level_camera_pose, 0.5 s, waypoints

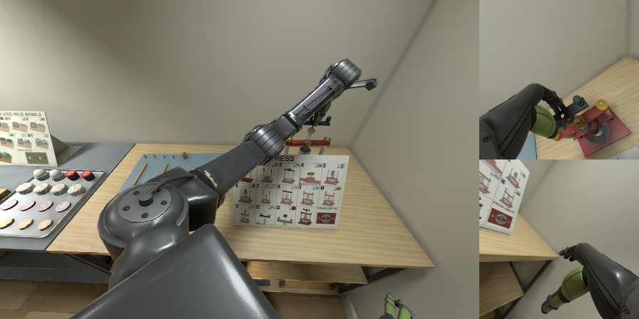R 353 576 27, 46 81 36, 64 -58 50, 96, tips 15 -12 123, 21 106 124, 4 106 125, -13 107 122, -28 104 102. L 306 325 586, 0 100 -1, -3 -1 -100, 17, tips 15 -30 124, 24 -62 125, 7 -62 124, -10 -43 56, -22 -42 51. Base. Head 51 43. Camera 647, 0 68 74, 100 0 0
R588644257546581536564442550096t500500500i500500500m500500500r500500500l500500500 L576581397500600499497499400017t500500500i500500500m500500500r500500500l500500500 B500500500 E500500

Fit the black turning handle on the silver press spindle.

L576584397501600499495499400002t501483495i499508497m499508497 E499500
